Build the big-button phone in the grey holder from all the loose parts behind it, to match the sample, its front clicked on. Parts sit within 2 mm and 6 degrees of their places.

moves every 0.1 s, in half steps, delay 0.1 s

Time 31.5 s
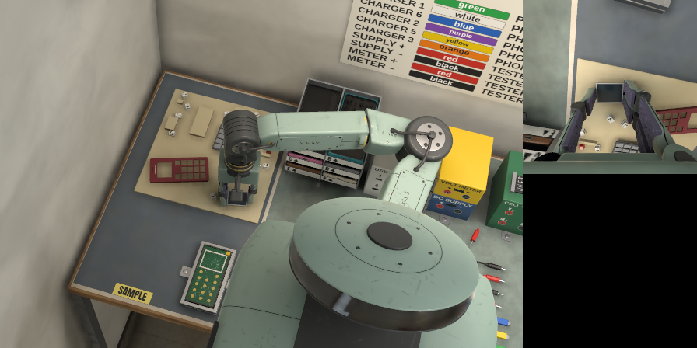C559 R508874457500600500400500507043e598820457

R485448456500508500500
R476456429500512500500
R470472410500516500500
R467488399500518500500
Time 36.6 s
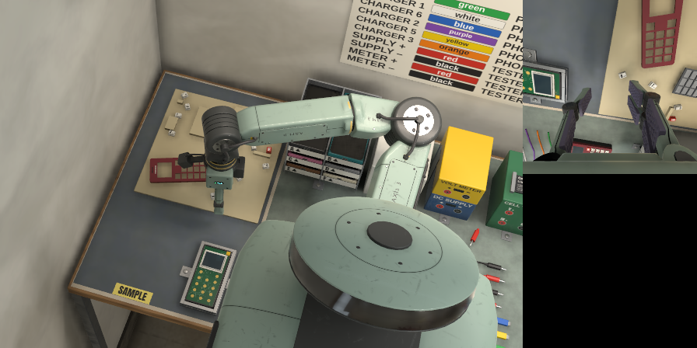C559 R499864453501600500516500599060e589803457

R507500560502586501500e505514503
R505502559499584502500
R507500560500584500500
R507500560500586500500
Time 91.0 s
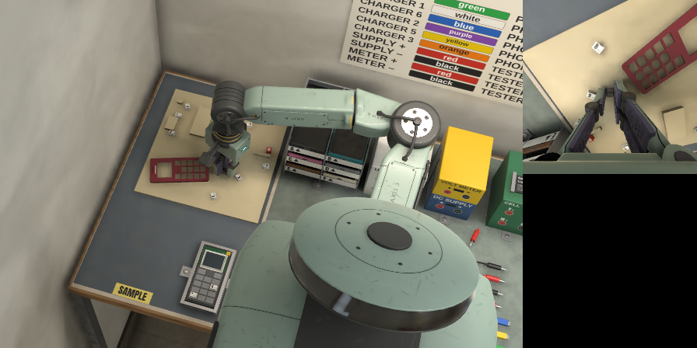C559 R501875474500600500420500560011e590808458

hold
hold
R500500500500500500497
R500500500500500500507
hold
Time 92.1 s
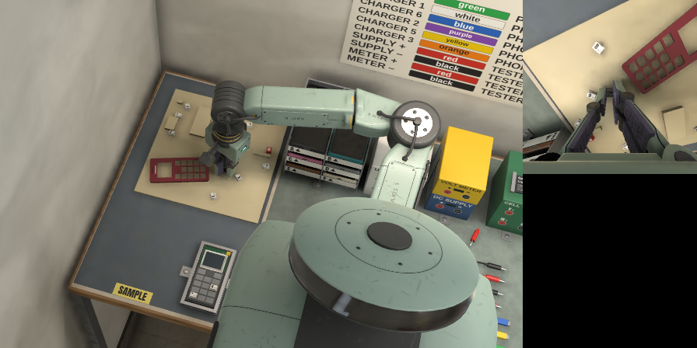C559 R501874474500600500420500560009e590808458

R489452456500512500500
R483456428498530499500e492484498
R480472408498548499500e487486500
R479488399498558499500e481496506
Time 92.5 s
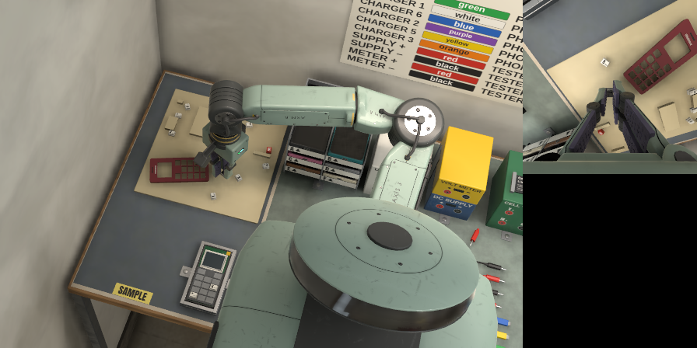C559 R500865466500600500427499568009e590803457

R477496398498560499500e475498509
R476500395498562499500e465506515
R476500395500560500500e459502514
R476500395499560502500e451504515
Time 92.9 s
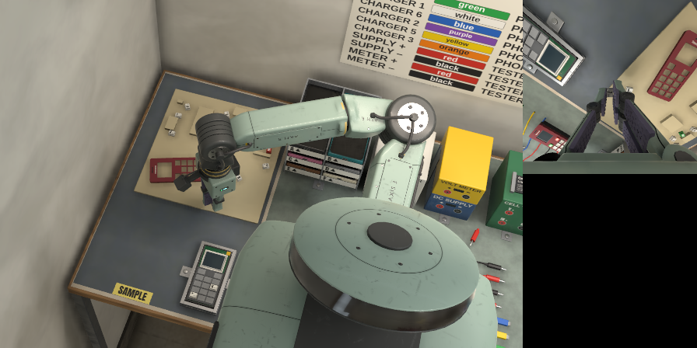C559 R495863444500600500462500592009e584803458

R478500396497560501500e443498513
R477502398497560501500e434500515
R477504398498558499500e424496512
R478510400498544499500e419492508
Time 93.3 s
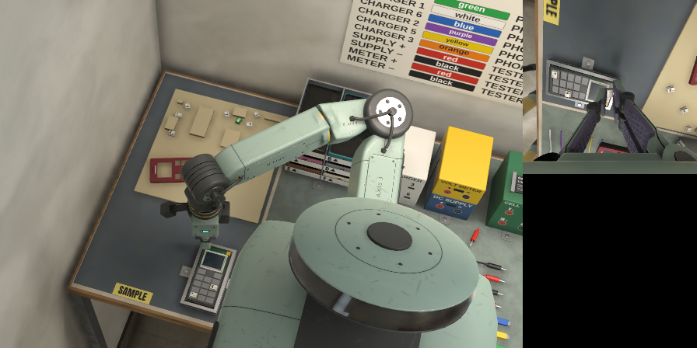C559 R491863422500600501505499600009e572802461

R480518408500526500500e415512512
R486526436499512502500e434524510
R493530467e465520507
R498522487
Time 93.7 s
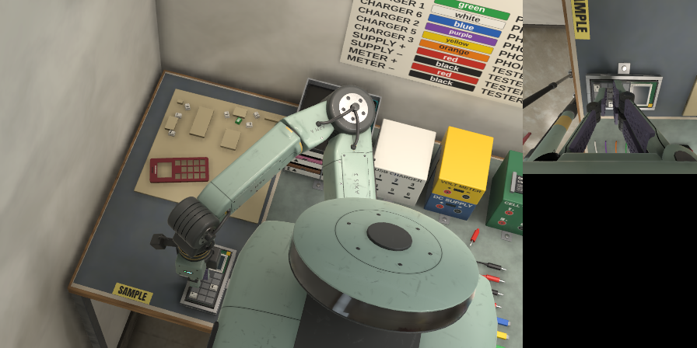C559 R487867403500600501527499596009e555803462

R500512496
R498504499
hold
R499500502
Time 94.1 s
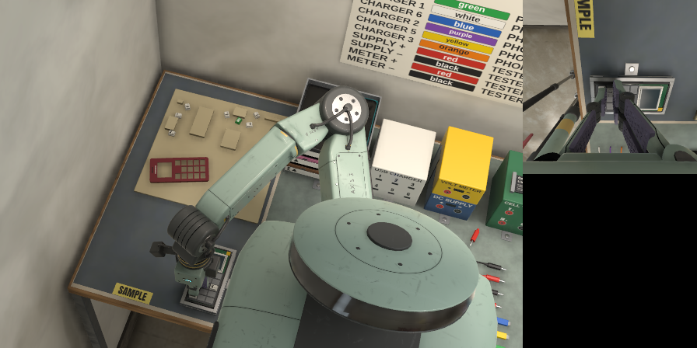C559 R487870402500600500527500596009e554805463

hold
hold
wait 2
R500500500499500497500
hold
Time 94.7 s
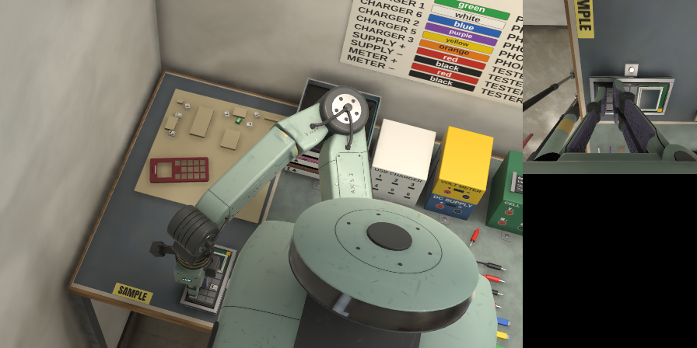C559 R487870402500600500527500596009e554805463

R499500502499500497500
hold
R500500500
hold
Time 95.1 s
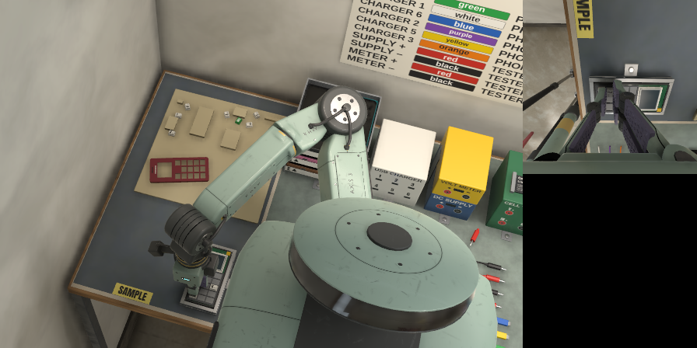C559 R487870402501600499527500596009e553805463

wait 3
R500502500
hold
R500500500500500500510
R500500500500500500504
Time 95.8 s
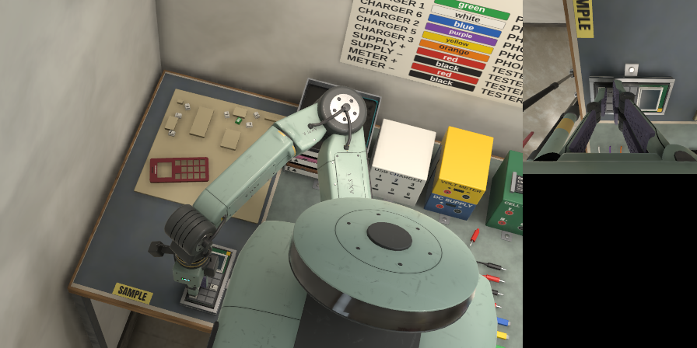C559 R487870402502600500527500596009e553805463

hold
hold
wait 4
R502488501
R501476507500496500500
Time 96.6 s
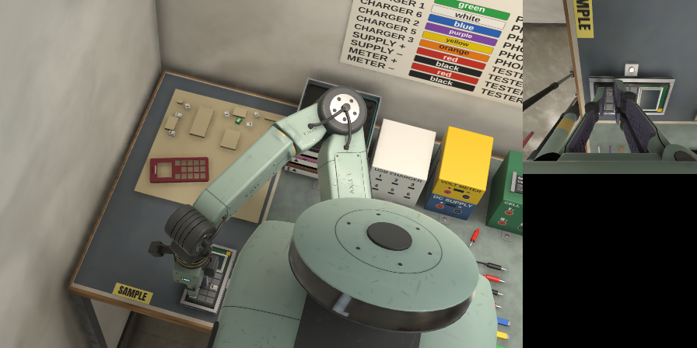C559 R487870402502600499527500596013e553805463

R504470531500480500500
R508474558500460500500
R511482569500438500500
R511490569499422502500
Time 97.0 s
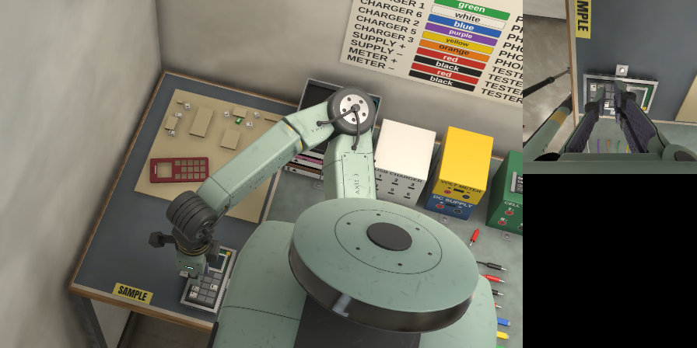C559 R487865408501600500513500599013e558806463

R510496566499412502500e537560511
R510498566500410500500e538536504
R510500568500410500500e539516498
R510500566502412501500e542498493
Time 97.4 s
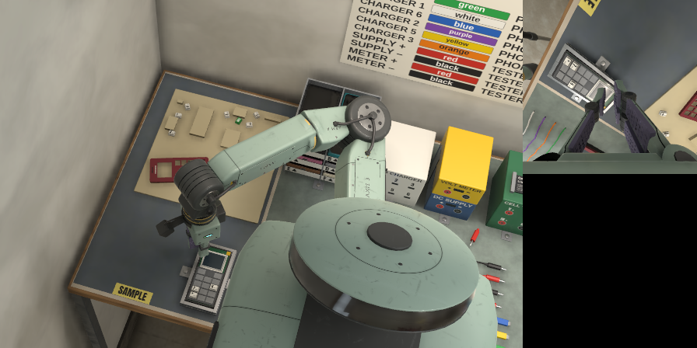C559 R490863425501600499447501585013e570817465

R510500566502412501500e538498493
R512500567502410501500e537492490
R510502566500412500500e533498493
R511504569502410501500e528508494
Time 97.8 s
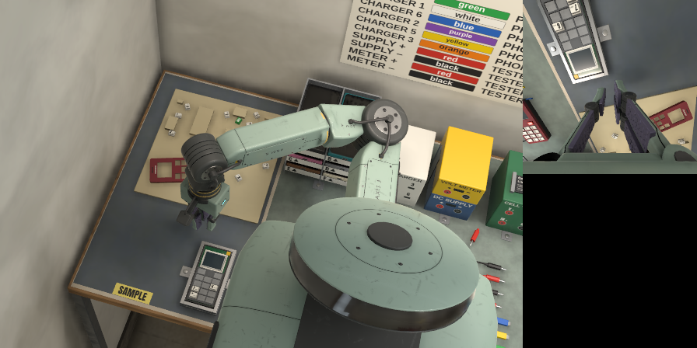C559 R491863437501600499410501544013e576816464

R510508571502414501500e529498492
R510512571502422501500e526502493
R510516564502450501500
R508522545500482500500
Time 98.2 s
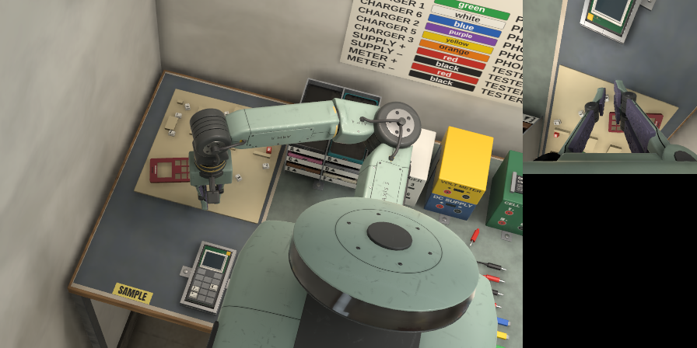C559 R493865452500600500401500484013e582817463

R505520525
R502512510
hold
hold
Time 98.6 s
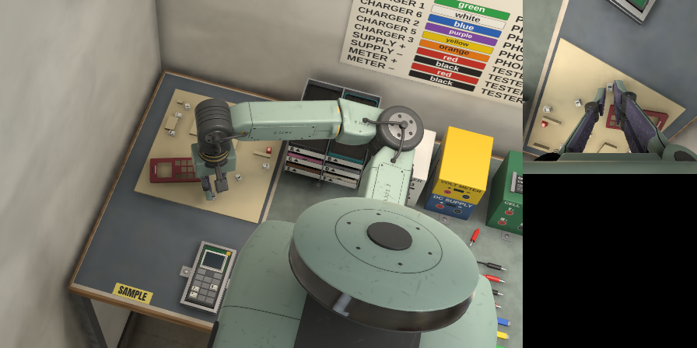C559 R494869458500600499403500476013e584820463

hold
hold
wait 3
R500514500
R500528500
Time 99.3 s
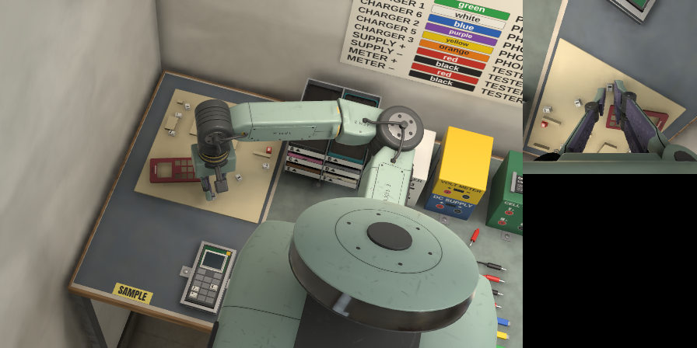C559 R494869458500600500403500476013e584820463

R500530500
R500522500
R500512500
hold
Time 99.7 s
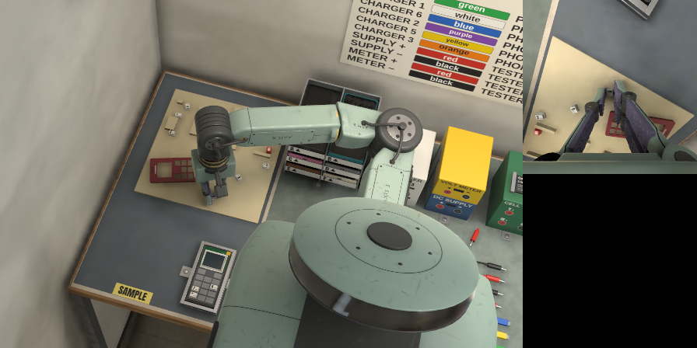C559 R494874458500600500403500476013e584822463

hold
R500500500500498500495
hold
hold
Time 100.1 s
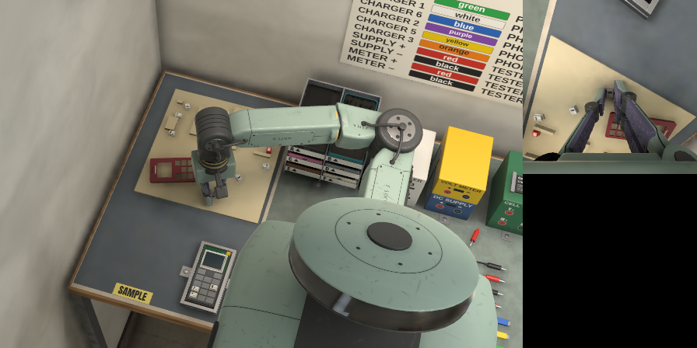C559 R494875458500600500403500476012e584823463

hold
hold
R500500500500500500497
R500500500500500500507
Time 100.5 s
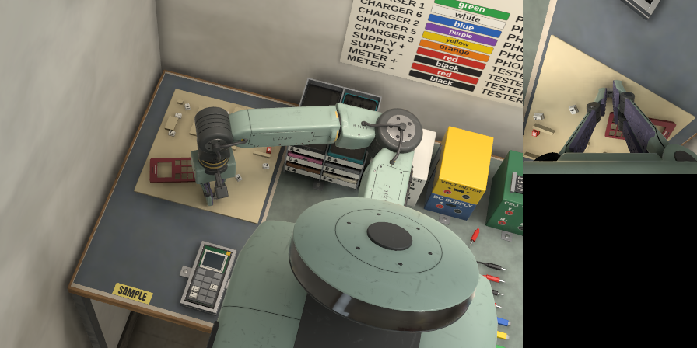C559 R494875458500600500403500475009e584823463

hold
hold
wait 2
R500486500
R498472495500504500500
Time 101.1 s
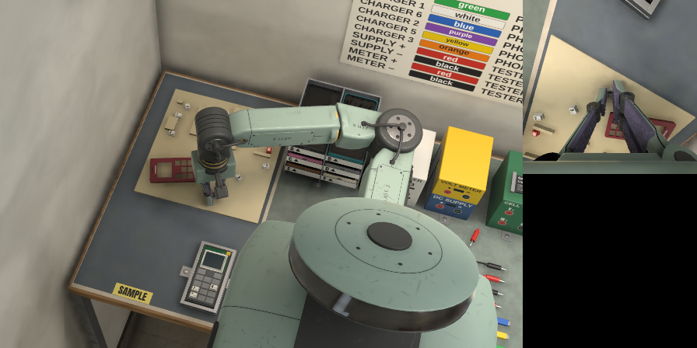C559 R494875458500600500403500475009e584823463

R497458476500520500500
R497454453500540500500
R496462439500564500500
R493476431500582500500
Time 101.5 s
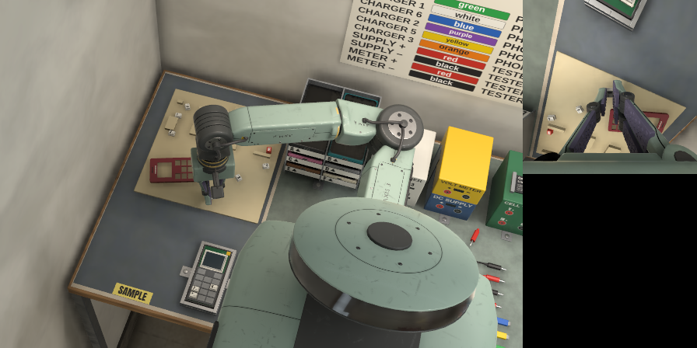C559 R494867453500600500401500490009e583818462

R493488427498590499500
R493494427498592499500
R495498427497592501500
R495500427499590502500e482458491
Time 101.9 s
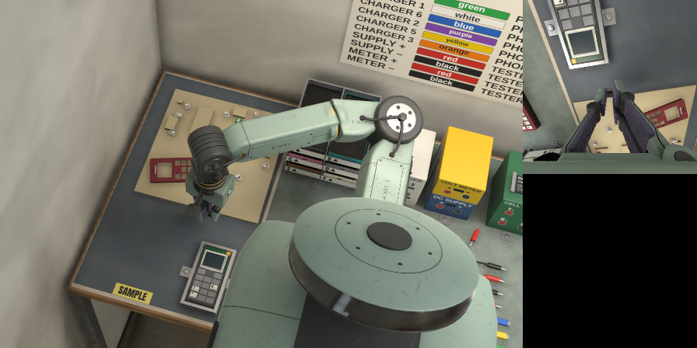C559 R493864438500600501413500550009e580807461

R496500426499592502500e473482500
R495500427498592499500e464500508
R494502429497592501500e461498506
R493502427500590500500e450502510
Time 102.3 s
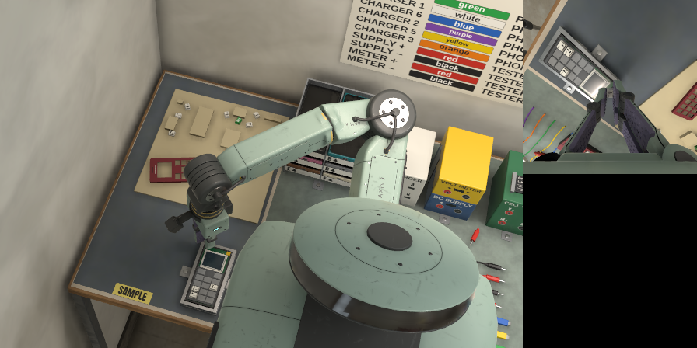C559 R492864423500600500461500592009e575802460

R494506420500582500500e442510512
R493514418498572499500e434508510
R495524436497544501500e447498502
R497530458e463502501
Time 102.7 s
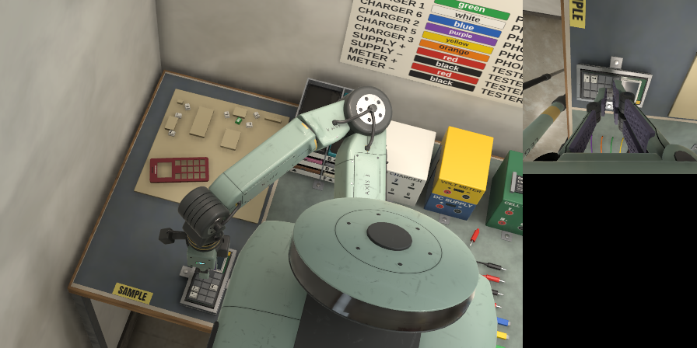C559 R491865407500600501520499598009e562802462

R499524479
R499516493
R500506500500500500500
hold
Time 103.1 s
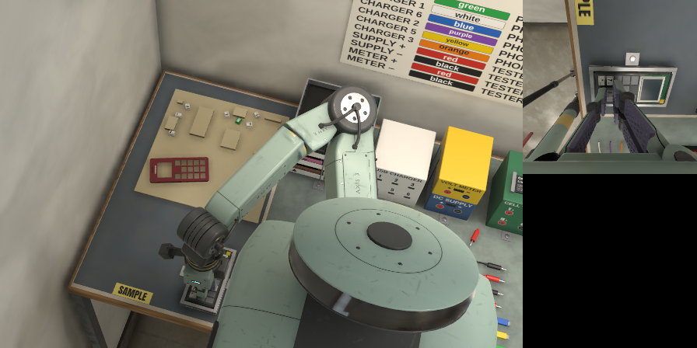C559 R491870401500600500527500596009e557803462

R500500500
hold
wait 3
R499500502497500501500
hold
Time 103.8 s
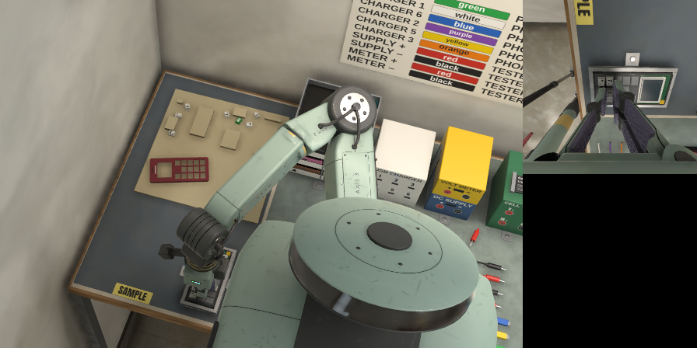C559 R491870401500600500527500596009e557803462

R500500500497500501500
R498500499
hold
hold
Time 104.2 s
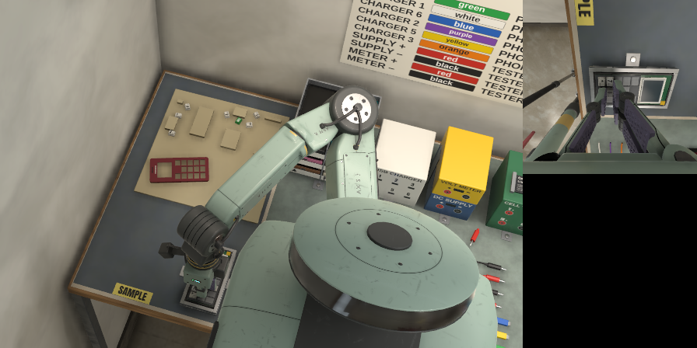C559 R491870401500600498527502596009e558804463

hold
hold
R502500501501500503500
hold
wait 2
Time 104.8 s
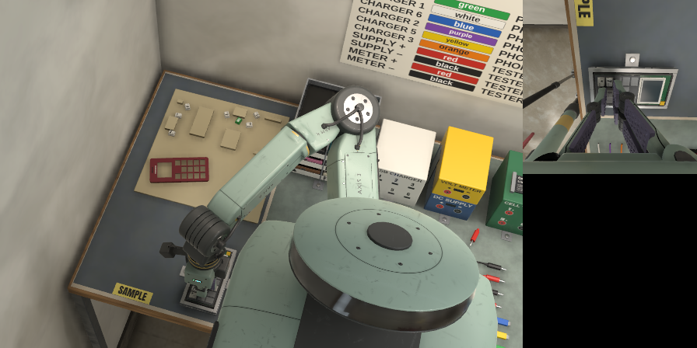C559 R491870401498600498527502596009e559804463

hold
hold
R500500500500500500510
R500500500500500500504
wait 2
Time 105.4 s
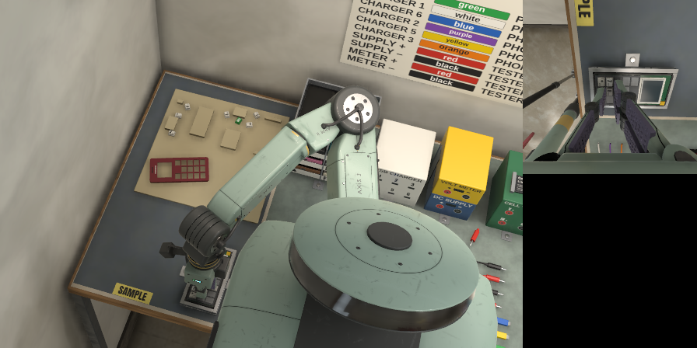C559 R491870401498600498527502596013e559804463

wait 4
R500488500
R503476508500498500500
R508470536500484500500
R516474565500466500500
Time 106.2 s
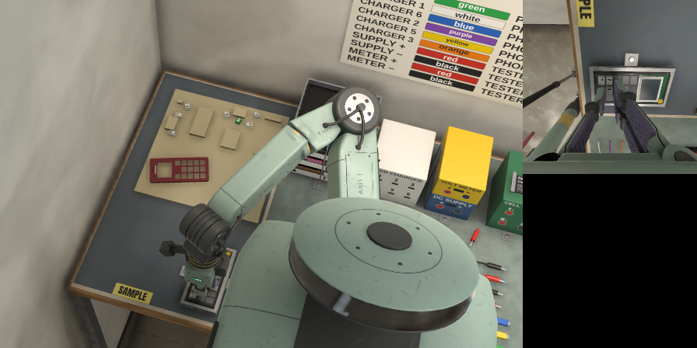C559 R491868401498600499526502596013e560803462

R521482576502442501500
R521490576503422499500e552562509
R520496574503412499500
R518500573503410499500e546540499
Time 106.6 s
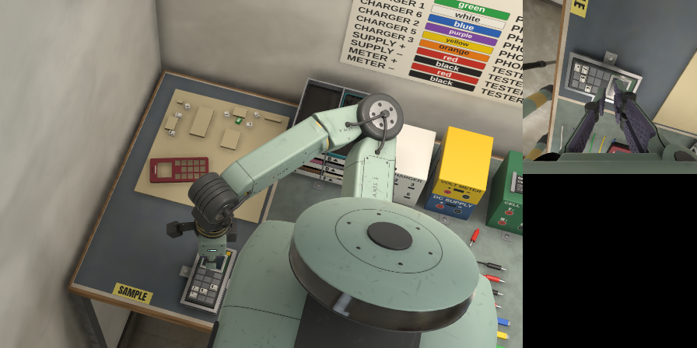C559 R495863416498600498488501599013e572812464

R518500573504410500500e549516492
R518500573504410500500e553492485
R521500572503410499500e546500486
R520500574503410499500e544494485
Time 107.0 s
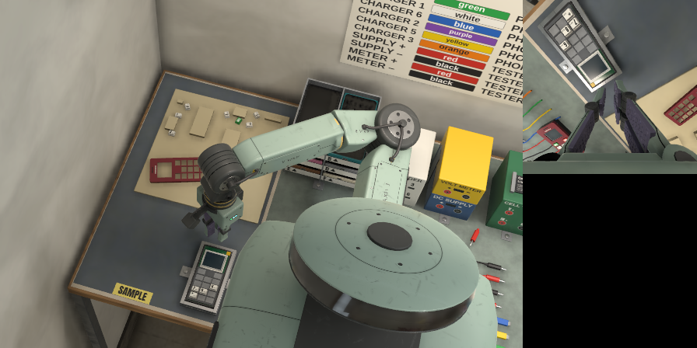C559 R498863431499600499430500571014e583817463

R518500573502408501500e534500486
R520500574502408501500e531492484
R520502574503410499500e526502489
R519502575503410499500e523498490
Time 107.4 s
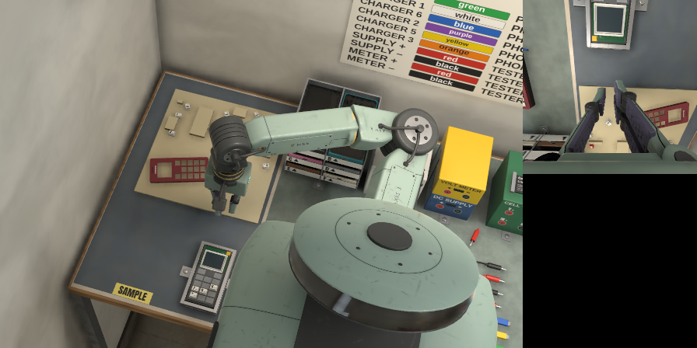C559 R502863447499600499401499514014e591817460

R520506578503418499500e521498491
R523512582503428499500e517506493
R518520568500456500500
R513524549
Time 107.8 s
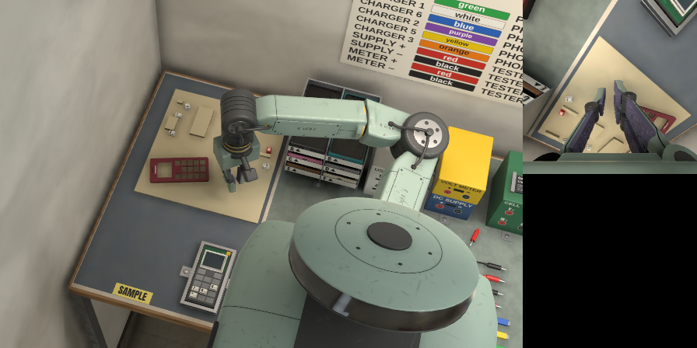C559 R506865464500600500410500456013e596818458

R507520526
R502512510
hold
R500502500
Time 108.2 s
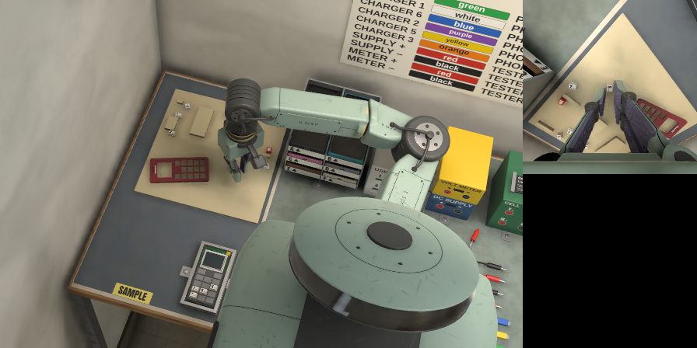C559 R508869470500600499413500450014e597821458

hold
hold
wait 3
R500512500
R498526499
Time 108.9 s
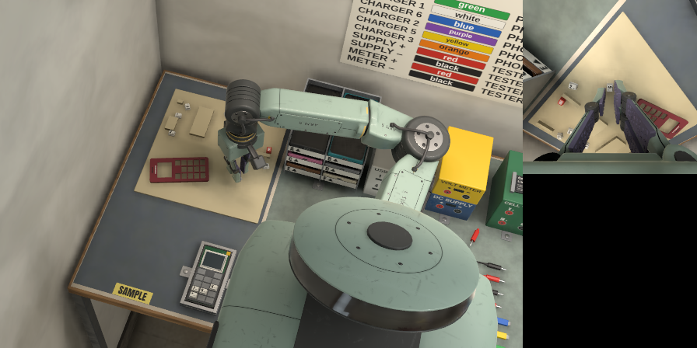C559 R508869470500600500413500450013e597821458

R500528500
R500524500
R500512500
hold
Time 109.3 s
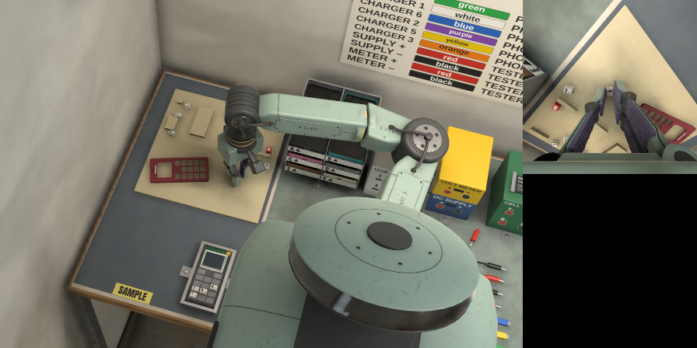C559 R508874470500600500413500450014e597824458

R500500500
R500500500502500501495
hold
hold
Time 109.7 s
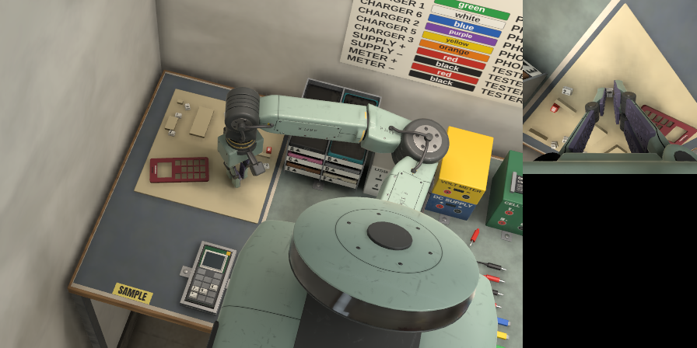C559 R508875470500600500413500450010e597824458

hold
hold
R500500500500500500497
hold
hold
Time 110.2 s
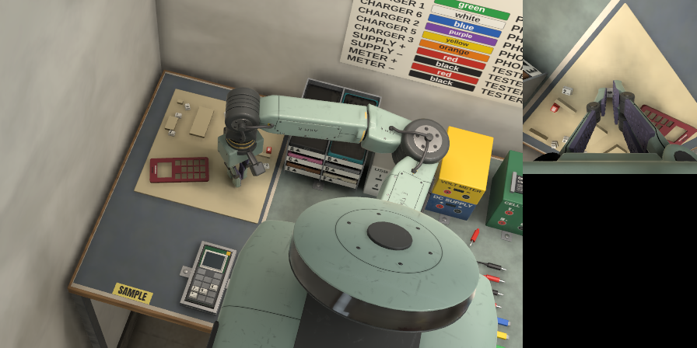C559 R508875470500600500413500450009e597824458

R500490500
R499476497
R496460478500510500500
R491452457498524499500
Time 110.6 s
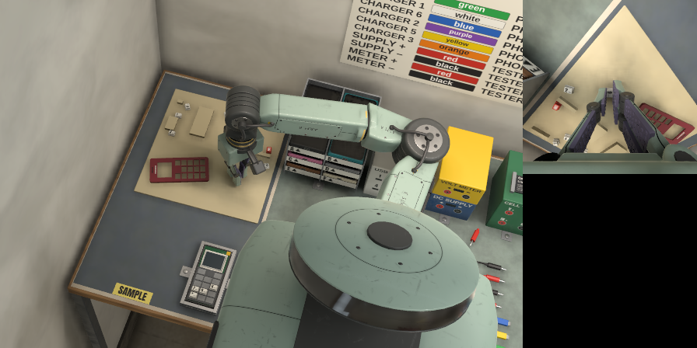C559 R508872470500600500413500450009e597823458

R488460442498548499500
R486476432500570500500
R487488430500580500500
R486494427498584499500
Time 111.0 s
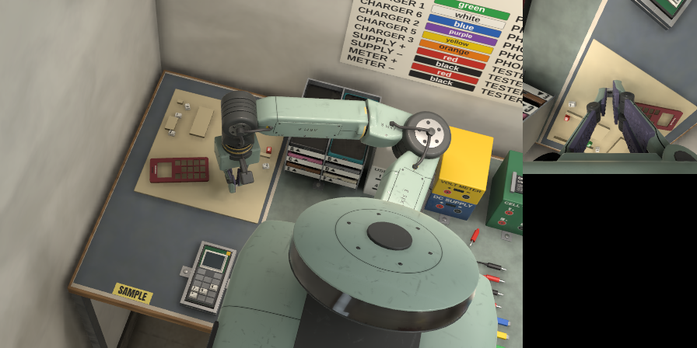C559 R506864459500600500402500480009e596815457

R485498429498584499500
R485500429499584502500
R486500427499584502500
R486500427497586501500e474478502
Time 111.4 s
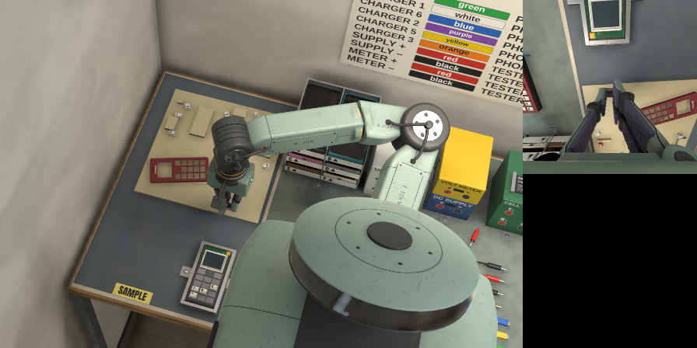C559 R503863444500600501408500540009e592806456

R485500429497584501500e469498511
R483500428499584502500e462506516
R486500427500586500500e458492512
R486500427498586499500e452496513
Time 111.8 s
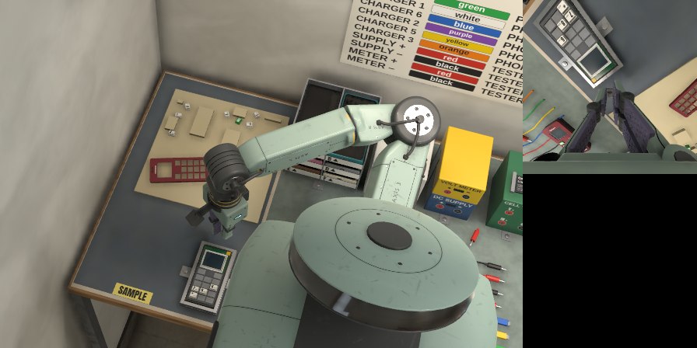C559 R500863429500600501448499585009e586802457

R486502427497586501500e449504516
R484504426499582502500e439508518
R483508421500564500500e426500516
R483516416498544499500e416502515
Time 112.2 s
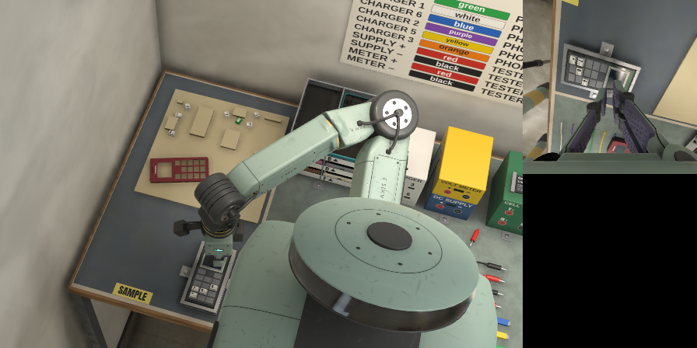C559 R498864413500600501506499600009e575802460

R488524437498524499500e428520517
R493530465e455526513
R498524487499502502500e484516505
R500514496e496508503
